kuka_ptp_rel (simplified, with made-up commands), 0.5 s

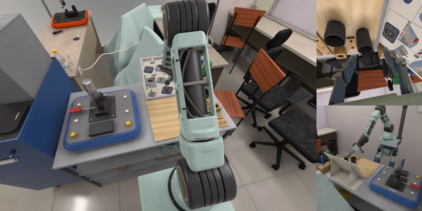R joints 3 44 -6 101 -63 37 122, 577 -234 167, 17 -62 -77, 97 26 0, 75. Torso joints 389. Base. Camera -7 117 769, 61 -14 -78, -23 -97 0

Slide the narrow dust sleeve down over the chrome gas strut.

PTP_REL {A1 3.80, A2 4.68, A3 -3.10, A4 -3.05, A5 -2.41, A6 -5.63, A7 -0.73}
